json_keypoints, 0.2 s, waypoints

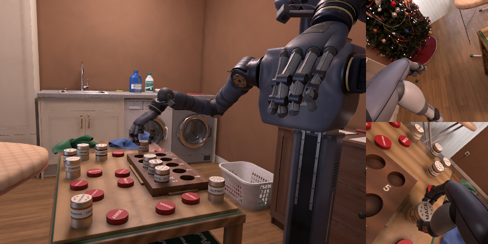R 363 -514 68, 0 0 -100, 98 -20 0, 37, tips 15 20 124, 24 72 125, 6 72 125, -10 40 65, -21 39 59. L 545 225 302, 0 0 -100, -100 0 0, 96, tips 15 12 123, 21 -106 124, 4 -106 125, -13 -107 122, -28 -104 102. Base. Camera 956 428 334, -64 -75 -16, -76 65 4
{"right": {"points": [363.1, -514.5, 188.2, 334.8, -508.6, 68.3, 390.8, -520.1, 68.1], "thumb": [15.1, 19.9, 124.2], "index": [23.9, 71.8, 125.4], "middle": [5.9, 72.4, 125.1], "ring": [-9.7, 40.3, 64.8], "little": [-21.1, 38.9, 58.5]}, "left": {"points": [545.0, 225.1, 421.5, 486.9, 225.0, 301.5, 602.9, 225.1, 301.5], "thumb": [15.1, 12.0, 123.1], "index": [21.1, -105.7, 124.2], "middle": [4.0, -106.2, 125.3], "ring": [-12.5, -106.9, 121.6], "little": [-28.1, -104.4, 102.2]}, "base": [0.0, 0.0, 0.000]}

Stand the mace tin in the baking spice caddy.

{"right": {"points": [364.5, -502.0, 212.6, 344.0, -498.3, 92.7, 384.6, -505.4, 92.6], "thumb": [20.1, 63.2, 106.2], "index": [20.9, 48.7, 118.0], "middle": [5.5, 51.0, 116.1], "ring": [-9.7, 40.3, 62.1], "little": [-20.5, 38.9, 56.4]}, "left": {"points": [545.0, 225.2, 421.6, 486.9, 225.2, 301.6, 602.9, 225.3, 301.6]}, "base": [-0.1, 0.0, 0.000]}
